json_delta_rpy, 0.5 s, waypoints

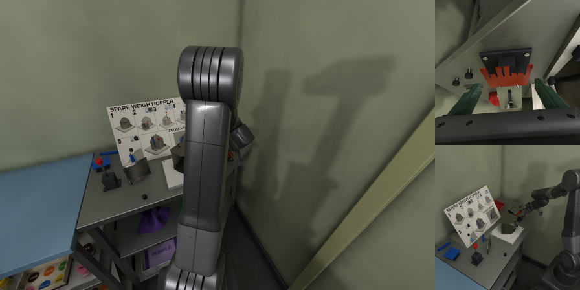R 567 -199 74, 64 13 -76, -19 98 0, 92. Base. Camera -83 -19 601, 79 -17 -59, -21 -98 0

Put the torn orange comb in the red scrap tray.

{"arm": {"position": {"x": 0.3, "y": 0.4, "z": -14.7}, "rotation": {"roll": 0.1, "pitch": 0.2, "yaw": 0.0}, "grip": 0.79}}
